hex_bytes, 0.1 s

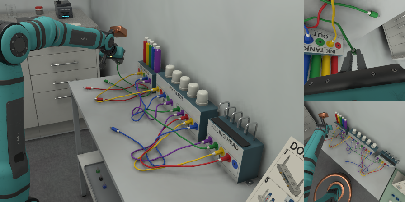R -156 577 1534, 24 69 68, -96 7 27, 13. Camera 710, 1 46 89, 100 -2 0

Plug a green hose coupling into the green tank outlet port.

81F7CE7EF89F80B8ABFFF
